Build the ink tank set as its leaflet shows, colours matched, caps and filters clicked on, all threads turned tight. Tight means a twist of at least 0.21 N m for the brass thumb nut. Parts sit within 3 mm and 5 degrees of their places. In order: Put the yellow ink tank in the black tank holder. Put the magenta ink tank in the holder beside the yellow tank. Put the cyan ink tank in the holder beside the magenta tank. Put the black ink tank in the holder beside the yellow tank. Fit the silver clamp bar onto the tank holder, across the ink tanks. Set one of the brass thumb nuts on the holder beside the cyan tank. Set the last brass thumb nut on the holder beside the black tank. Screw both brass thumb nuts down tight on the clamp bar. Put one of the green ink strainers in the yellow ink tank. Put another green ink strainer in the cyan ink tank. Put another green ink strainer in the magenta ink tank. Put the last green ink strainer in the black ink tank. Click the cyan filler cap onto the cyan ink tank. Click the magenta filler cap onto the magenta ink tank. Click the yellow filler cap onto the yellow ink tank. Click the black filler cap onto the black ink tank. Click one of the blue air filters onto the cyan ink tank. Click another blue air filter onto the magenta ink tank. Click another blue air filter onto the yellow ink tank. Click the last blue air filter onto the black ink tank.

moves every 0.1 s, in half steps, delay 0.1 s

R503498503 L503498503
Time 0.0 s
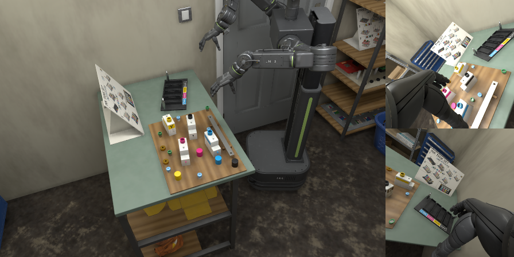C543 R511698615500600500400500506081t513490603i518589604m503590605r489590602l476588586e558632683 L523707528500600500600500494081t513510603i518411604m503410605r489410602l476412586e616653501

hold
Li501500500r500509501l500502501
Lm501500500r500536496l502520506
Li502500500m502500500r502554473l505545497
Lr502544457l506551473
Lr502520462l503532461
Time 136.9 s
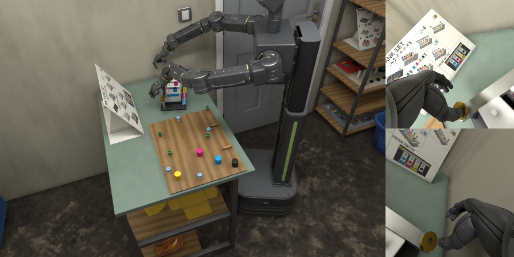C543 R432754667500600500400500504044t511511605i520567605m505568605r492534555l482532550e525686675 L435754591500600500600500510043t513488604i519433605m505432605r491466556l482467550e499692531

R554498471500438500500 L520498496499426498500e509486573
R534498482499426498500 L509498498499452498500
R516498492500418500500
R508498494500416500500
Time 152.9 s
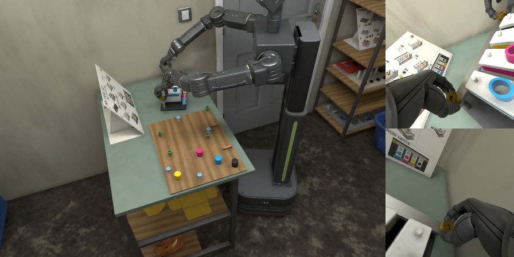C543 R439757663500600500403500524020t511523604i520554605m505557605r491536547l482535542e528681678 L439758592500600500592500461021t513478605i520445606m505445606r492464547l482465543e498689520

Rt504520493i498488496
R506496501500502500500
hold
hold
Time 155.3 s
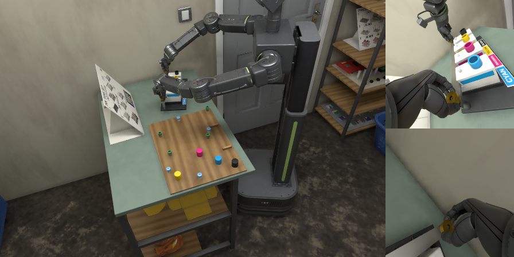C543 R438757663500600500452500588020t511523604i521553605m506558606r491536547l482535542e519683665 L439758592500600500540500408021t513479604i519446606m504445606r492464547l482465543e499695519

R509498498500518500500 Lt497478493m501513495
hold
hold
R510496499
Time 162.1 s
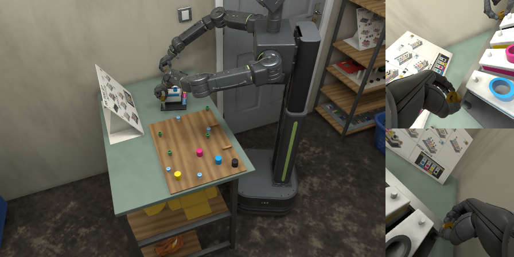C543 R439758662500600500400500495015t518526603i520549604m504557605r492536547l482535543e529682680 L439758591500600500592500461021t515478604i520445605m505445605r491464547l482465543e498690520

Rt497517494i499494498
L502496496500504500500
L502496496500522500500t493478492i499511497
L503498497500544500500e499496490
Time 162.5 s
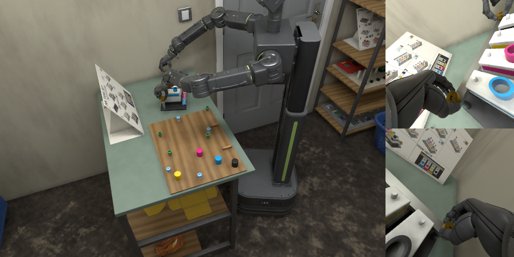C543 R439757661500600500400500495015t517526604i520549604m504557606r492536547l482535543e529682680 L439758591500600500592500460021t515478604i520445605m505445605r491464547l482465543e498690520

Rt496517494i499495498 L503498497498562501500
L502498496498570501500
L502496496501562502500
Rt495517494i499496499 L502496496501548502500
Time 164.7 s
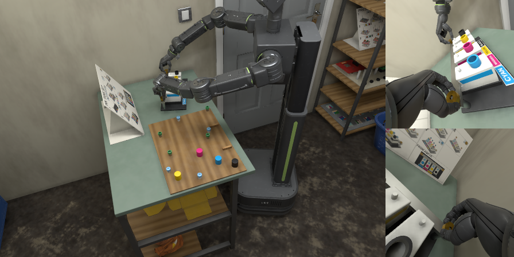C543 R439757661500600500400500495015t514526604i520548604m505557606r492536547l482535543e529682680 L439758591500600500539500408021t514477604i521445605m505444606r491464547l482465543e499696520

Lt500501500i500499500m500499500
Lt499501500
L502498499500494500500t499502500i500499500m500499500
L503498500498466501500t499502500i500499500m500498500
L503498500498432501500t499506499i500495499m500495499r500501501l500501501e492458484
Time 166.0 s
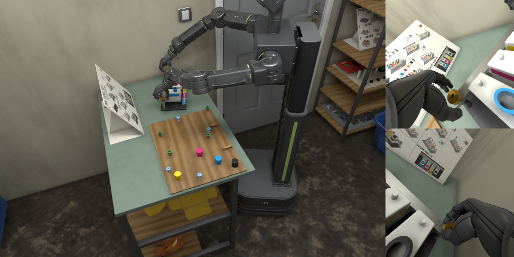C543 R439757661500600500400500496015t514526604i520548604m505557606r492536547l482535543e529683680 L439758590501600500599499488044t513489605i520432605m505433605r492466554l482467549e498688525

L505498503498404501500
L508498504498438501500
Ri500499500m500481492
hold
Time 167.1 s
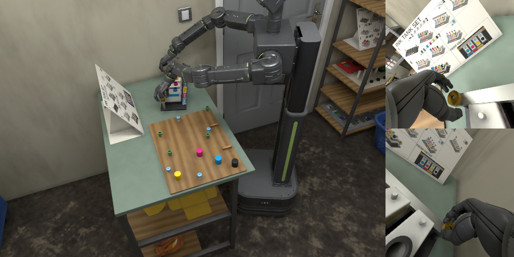C543 R439757661500600500400500496015t514526604i520549605m506557606r492536547l482535543e529683680 L439757591500600500589500546044t513489605i520432605m505433605r492466555l482467550e500691540

hold
L503498503
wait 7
L501500502t500496500i500504500m501503500
Lt500495500i500505500m501504500e504514505
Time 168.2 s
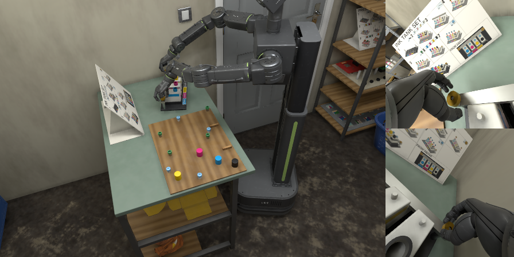C543 R439757661500600500400500496015t514526604i520549605m506557606r492536547l482535543e529683680 L439757591500600500589500546044t513489605i520432605m505433605r492466555l482467550e500691541

Lt500495500m500504500
Lt500495500i500504501m500504501
Lt500496500i500504501m500504501
Lt500496500i500505500m500505500
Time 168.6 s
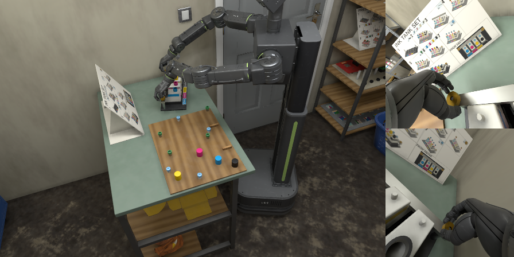C543 R439757661500600500400500496015t514526604i520549605m506557606r492536547l482535543e529682680 L438758591500600500589500546034t513484605i520437605m505437605r492466555l482467550e501692541

Lt500495500i500507500m500506500
Lt499500500i500507500m500506500
Lt500501500i500506500m500505500
Lt500497499i500502499m500501499
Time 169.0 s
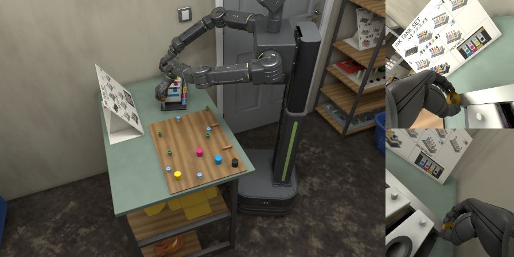C543 R439757661500600500400500496015t514526604i520549605m506557606r492536547l482535543e529682680 L438758591500600500589500546025t513481605i520444606m505443606r492466555l482467550e501692541

L504500502499504498500t501487497i499505498m500504498r500500499l500500499
L504498502499524498500t501479494i499508497m499507497r500500497l500500498
L504498502500546500500t502475492i498512496m499510496l501500498
L503498500500552500500t501477493m499511496l501499498
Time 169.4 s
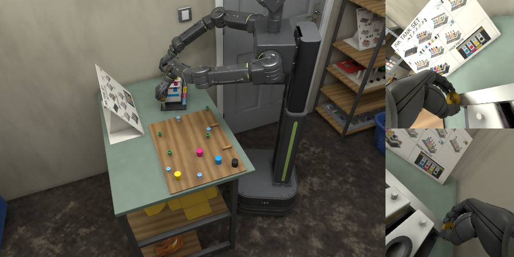C543 R439757661500600500400500496015t514526604i520549605m506557606r492536547l482535543e529682680 L438758591500600500590500544022t513479604i520445605m505444605r492466554l482467549e501692540

L503498500500546500500r500500498l501499498
L503498500500530500500r500500498
Lt496478492m501509496r500500498l500500498
hold
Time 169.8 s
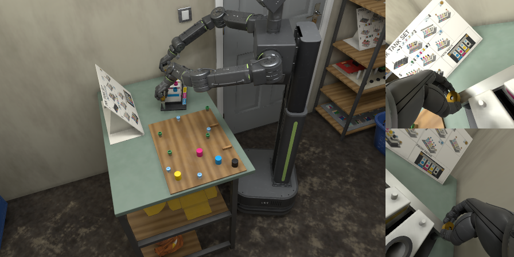C543 R439757661500600500400500496015t514526604i520549605m506557606r492536547l482535543e529682680 L438758591500600500598500521021t517479605i519445605m504446605r492466552l482466547e499692533

L503498503t494478492r500500498l500500498
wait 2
Lt492478492r500499498l500499498
L503498503500506500500
L503498503500526500500
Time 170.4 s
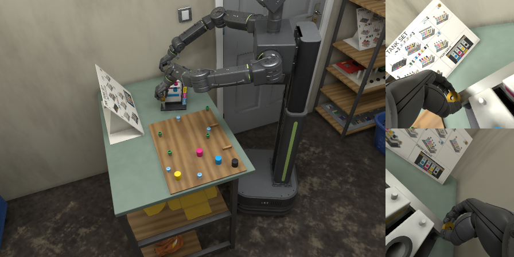C543 R439757661500600500400500496015t514526604i520549605m506557606r492536547l482535543e529682680 L438758591500600500598500518021t518478604i519445605m505446605r492466549l482466544e499692532

L501498502500546500500
Ri500499500m498481491 L503498500498552501500t492478492r500499499
L503498500498546501500e497492466
L503498500501530502500
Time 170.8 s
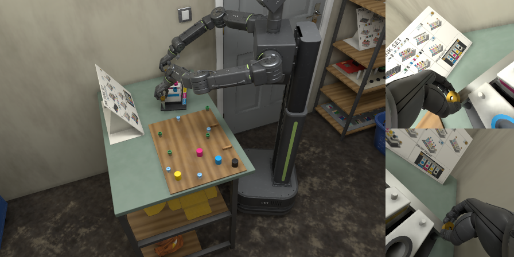C543 R439757661500600500400500496015t514526604i520549605m506557606r492536547l482535543e529682680 L438758591500600500600500502021t517479604i519445605m505446605r492465547l482465543e499691528

Lt490478492i500512496r499499500
L501498502500508500500
hold
hold
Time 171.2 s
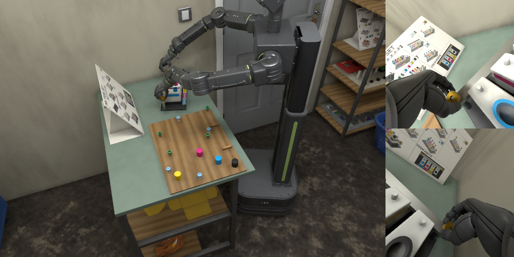C543 R439757661500600500400500496015t514526604i520548605m505557606r492536547l482535543e529682680 L438758591500600500599500490021t516479604i521445605m505446605r491464547l482465543e498690526

hold
L503498500500526500500
L503498500500546500500
L503498500500554500500
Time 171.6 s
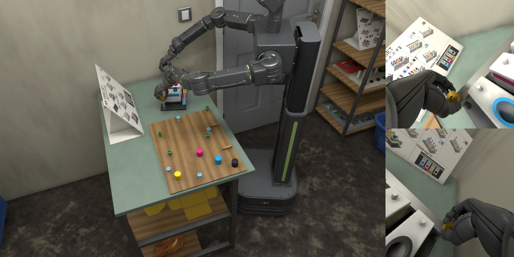C543 R439757661500600500400500495015t514526604i520548605m505557606r492536547l482535543e529682680 L438758591500600500599500484021t516479604i521445605m505446605r491464547l482465543e498690525

L503498500500548500500
L503498500501532502500
hold
hold
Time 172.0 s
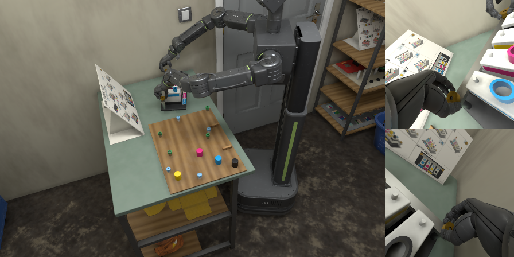C543 R439757661500600500400500496015t514526604i520548605m505557606r492536547l482535543e529682680 L438758591500600500593500463021t517479604i521445605m505446605r491464547l482465543e498690521

hold
Lt489478492i498511497m501508497
hold
Lt499480493i497512496
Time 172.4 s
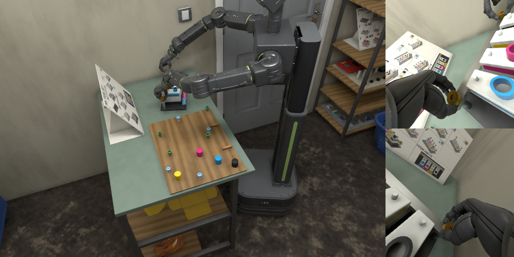C543 R439757661500600500400500496015t514526604i520548605m505557606r492536547l482535543e529682680 L438758591500600501592500461020t507477604i521445605m506446605r491464547l482465543e498691520

hold
L504498505497514500500t502480494
L504498505497538500500e499494498
L504496505500552500500
R505498512500502500500 L504496505500552500500t502479493i498513496
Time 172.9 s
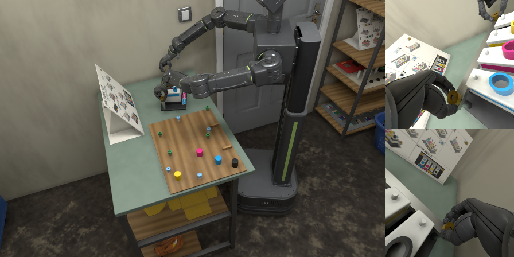C543 R439757661500600500400500496015t514526604i520548605m505557606r492536547l482535543e529682680 L438758591500600500588500453020t509478604i520444605m506446605r491464547l482465543e498690520

L505498503501538502500
Rt491516494i498494497m500482492 L507498505501524502500
hold
L508498506500506500500
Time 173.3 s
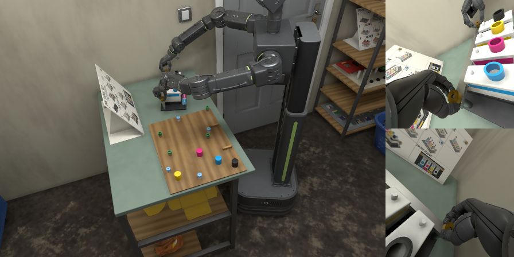C543 R439757661500600499400500496014t514525604i520547604m505557606r492536547l482535543e529682680 L438758590500600500578500437021t513478604i520443606m506447605r491464547l482465543e498690518

Li498515496m500505498
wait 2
R505496512t495509497i500498499m500491496 L506496508t498489497i499508498m500503499
Rt501500500i500499500m500499500 Lt500501500i500500499m501500500
Rt500499500i500501500m500501500 Li500499500m500499500
R505494509t499498500i499501500m499501500 L508494506t500501500i500498500m500498500
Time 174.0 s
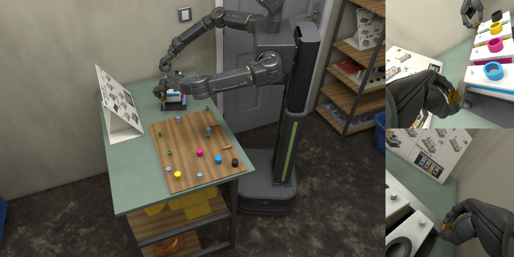C543 R439757661500600499400500496016t516524604i520548604m506558606r492536547l482535543e529682680 L438758591500600500577500436024t514480604i520442606m505446605r491464547l482465543e498690518

R505486509t498498500i499502500m499501500 L507486505t500501500i500498500m500498500
R505476506t498497500i499501499m500501499 L506476501t500502500i500497500m501498500
R510452499502498499500t499492500i500511500m500506499r500500501l500499502 L507454484500496500500t500507500i500493500m501491499r500501503l500500502
R520434483502494499500t499489500i500516499m500510498r500498505l500498503 L512438464500490500500m500490499l500501502
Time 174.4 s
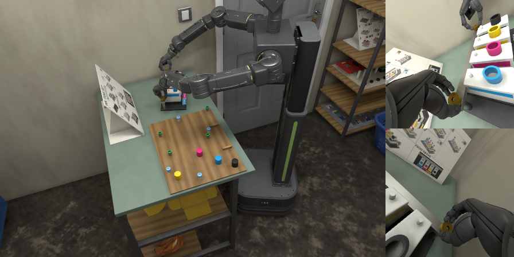C543 R439755663500600500400500496023t514521604i520552604m506561606r492536547l482535543e530682680 L438756592500600500576500435029t513483605i520439606m506443606r491464547l482465543e498689518

R540428451500482500500t499492500i500515500m500506499l500498505 L520436427500480500500t500503500i500497500m500493500r500501506l501502505e507454421
R561434420500472500500i500507501m500502500r500499503l500500503 L527446389500472500500r500501504l500501503e517456395
R577454399500462500500r500500502l500500502 L533458361500464500500r500500503e527460379
R587472386500458500500r500500502l501500501 L535464348500460500500m500501500r500500502l500500501
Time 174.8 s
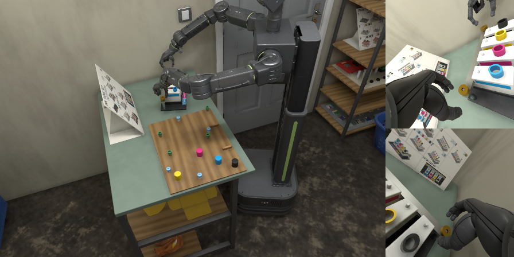C543 R445746656500600500401500487043t513512604i520568605m506568605r492534552l481533548e534676684 L441747581499600500582501443040t513487605i520435606m506434605r491466553l482467547e499683508

R593488381500456500500m500499500l500500501 L537468347499458498500l501500501
R595496379500454500500r500500502l500500501e513490510 L537468347500458497500l501500501
R595498379499454498500l500500501 L535468346500458497500r500500501l500500501
R594502378499454498500l501499501 L537470344499458498500l500500501e568482394
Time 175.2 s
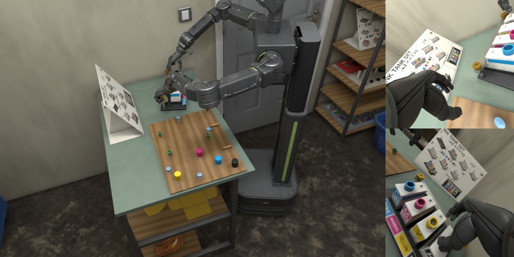C543 R458743638499600501406499465043t513512604i520567606m506567605r492534554l482533549e538674688 L446742558499600500593501463039t513487605i520435606m506435605r491466554l482467548e505679488

R584510373499454498500r500500501 L537470344499458498500l500500501e575482399
R573520369499452498500 L537470344499458498500r500501501e578480409
R563532367499452498500 L537470347499458498500l501500501
R559540368499452498500 L535470346499458498500
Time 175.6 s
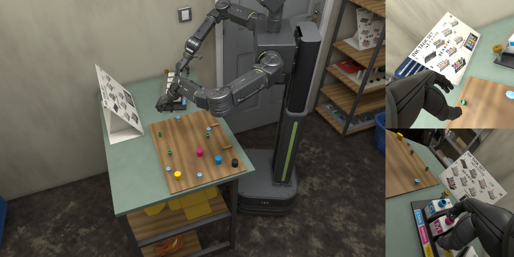C543 R470745619499600500417500444043t513512604i520567606m506567605r492534555l482532550e536673686 L451737534499600500599501484039t513487605i520435606m506435605r491466555l482467549e517676472

R567546374499456498500 L537470347499458498500
R581548385500458500500 L538470346499458498500
R595550395500460500500 L538470346499458498500
R601550403500462500500 L538468346499458498500
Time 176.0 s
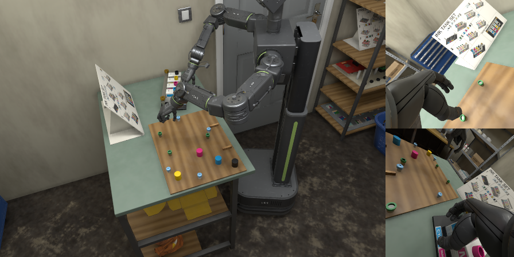C543 R480752600500600501433500426043t513512604i520567606m506567605r492534555l482532550e528677679 L456733511499600500600501506039t513487605i520435606m506435605r491466556l482467550e531675459

R605552410499464498500 L537468347499458498500
R603550417499466498500e476550462 L537470347499456498500
R589548431497472500500e481546464 L536470350500458500500
R570542450498478501500e486540470 L536472356500460500500
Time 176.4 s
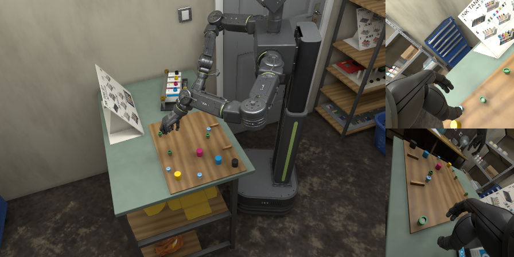C543 R496760586500600501448501414043t513512604i520567606m506567605r492534555l482532550e524685674 L461728488500600500596500528039t513487605i520435606m506435605r491466556l482467550e545676451

R545530470498486501500e492528481 L533474374500464500500
R525516487500492500500e497518490 L526478397499470498500
Re498506494 L517484433
L510490465497490500500
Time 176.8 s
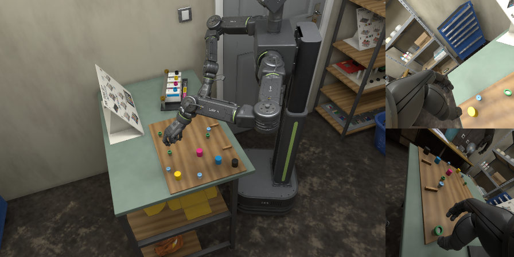C543 R503765581500600500455500411043t513512604i520567606m506567605r492534555l482532550e523690670 L466724468500600501589500545039t513487605i520435606m506435605r491466556l482467550e556677448

hold
R501500502
hold
hold
hold
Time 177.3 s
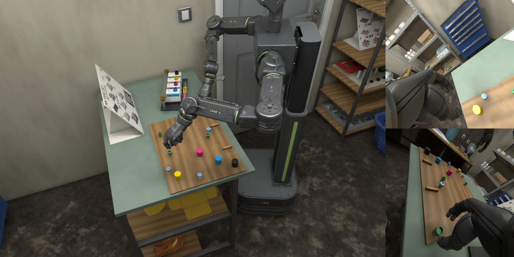C543 R503765581500600500455500410043t513512604i520567606m506567605r492534555l482532550e523691670 L466724465500600500588500547039t513487605i520435606m506435605r491466556l482467550e558677447

hold
R501502504
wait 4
R504514505t500505500i500495500m500495500
R502528506
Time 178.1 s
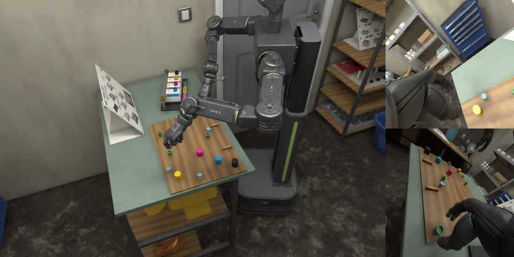C543 R503765581500600500455500410043t513512604i520567606m506567605r492534555l482532550e523691670 L466724465500600500588500547039t513487605i520435606m506435605r491466556l482467550e558677448

R502538506i500495500m500495500
R503536503t500504500i500494500m500495500
R504524502i500494500m500495500
Rt500503500i500494500m500495500
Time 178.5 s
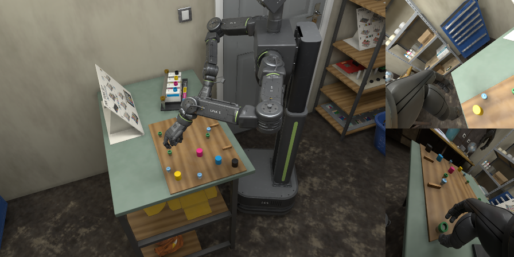C543 R503770581500600500456500410032t513517604i520561606m506561605r492534555l482532550e523694669 L466724465500600500588500547039t513487605i520435606m506435605r491466556l482467550e558677448

Rt500503500i500493500m500495500
Rt500503500i500494500m500495500
Rt500504500i500493499m500495500
Rt500504500i500493499m500495500
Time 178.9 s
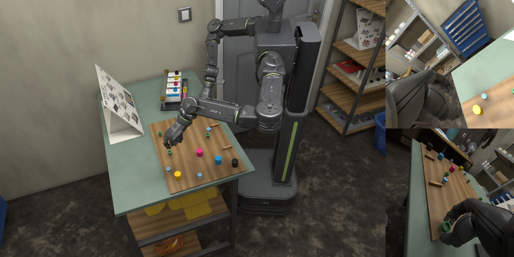C543 R503772581500600500455500410021t513520604i520553606m505555605r492534555l482532550e524695669 L466724465500600500588500547039t513487605i520435606m506435605r491466556l482467550e558677448

R501500502t500504500i500494500m500495500
Rt500499500i499500500m500495500
Rt500505499i499499499m500498499
Rt501511497i499497498m499497498r500500498l500501499
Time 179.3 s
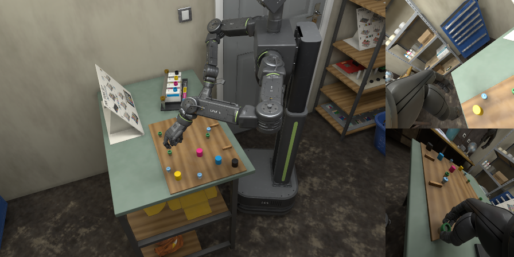C543 R503772581500600500455500410015t513521605i521548606m506550606r492534555l482532550e524695669 L466724465500600500588500547039t513487605i520435606m506435605r491466556l482467550e558677448

Rt501514496i499495498m499497497l500500498
Rt500510498i499496499m500497498r500500497l501500498
R501496502i499495499m500495498l501500498
R501486502r500500498l501500498
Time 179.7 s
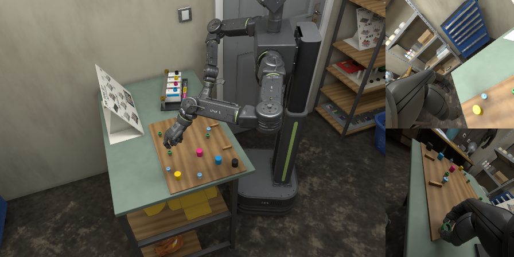C543 R503772581500600500455500410013t513524604i520549605m505551605r492534553l482533548e524695669 L466724465500600500588500547039t513487605i520435606m506435605r491466556l482467550e558677448

R501472502t500510498i499494498m500494498r500500498l500500498
R501452502r500500498l500500498
R504436502t501511497r500500498l500500498
R504426502r500500498e494442508
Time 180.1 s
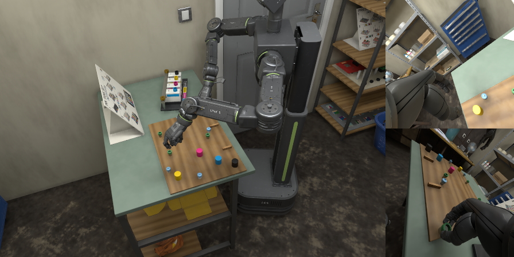C543 R503769582500600500455500410013t512523605i520548605m506550605r492533551l483533546e523693670 L466724465500600500588500547039t513487605i520435606m506435605r491466556l482467550e558677448

R504428502t501512497r500501498l500501498
R503448500
R501470502t501513496m499494497
Rr499501499l500501499
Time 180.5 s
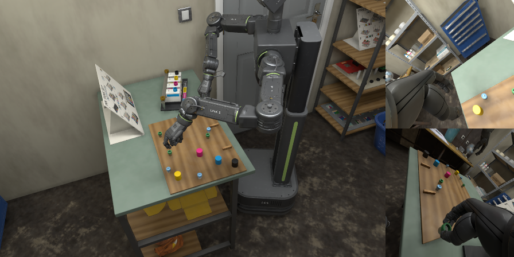C543 R503758582500600500455500411013t512523604i520548605m506550605r492534548l482534544e523685671 L466724465500600500588500547039t513487605i520435606m506435605r491466556l482467550e558677448

Ri499494498
Rm500493497
Rr500501499l500501500
B500501501
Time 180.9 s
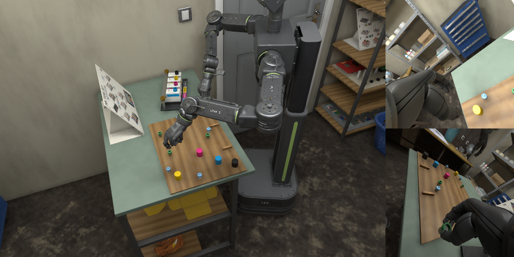C543 R503757582500600500455500410013t513524604i520548605m505551605r491535548l482535543e523684671 L466724465500600500588500547039t513487605i520435606m506435605r491466556l482467550e558677448

Rr500501499 B500506508
B499516522
B498528539
B497539554
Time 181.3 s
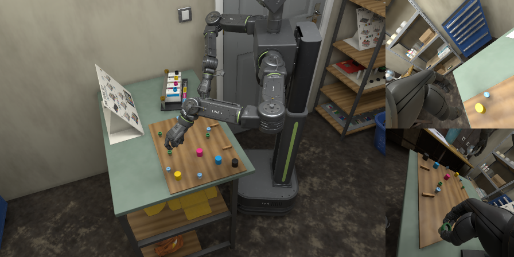C543 R502757578500600500458500409013t512524604i520548605m506550605r492536547l482535543e520684667 L469723461500600499587500550039t513487605i520435606m506435605r491466556l482467550e561677444

R504498489 B496547565
B495552572
B494553575
B495551572
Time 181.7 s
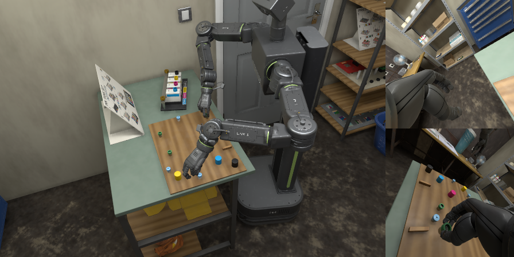C543 R503757542500600500474500403013t512524604i520548605m506550605r492536547l482535543e505684634 L491724420500600500577500564039t513487605i520435606m506435605r491466556l482467550e585677422

B495547566
B497540555
B498530542
B499518525
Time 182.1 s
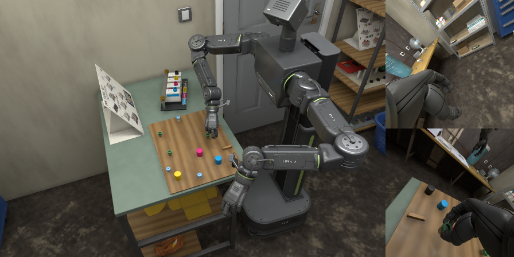C543 R512756505500600501493501400013t512524604i520548605m506550605r492536547l482535543e496684596 L522724383500600500564500577039t513487605i520435606m506435605r491466556l482467550e614677402

hold
hold
hold
hold
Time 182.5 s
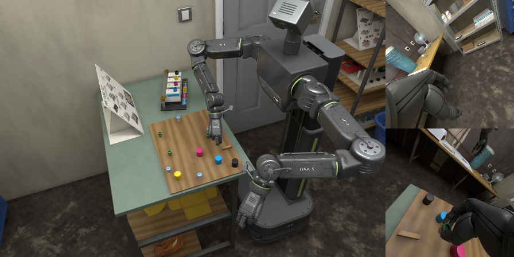C543 R514756497500600500497500400013t512524604i520548605m506550605r492536547l482535543e495684588 L530724376500600500560500580039t513487605i520435606m506435605r491466556l482467550e621677399

hold
hold
hold
hold
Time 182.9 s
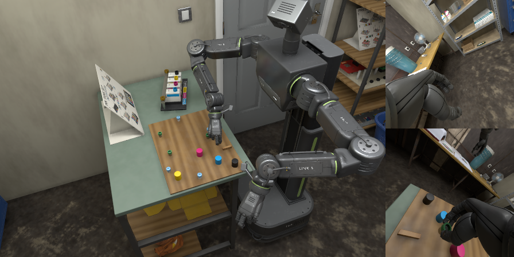C543 R514757497500600500497500400013t512524604i520548605m506550605r492536547l482535543e495684587 L530724376500600500560500580039t513487605i520435606m506435605r491466556l482467550e621677399

R483496514500506500500
R462492524500512500500
R433486538500522500500
R409480553500530500500t502513496
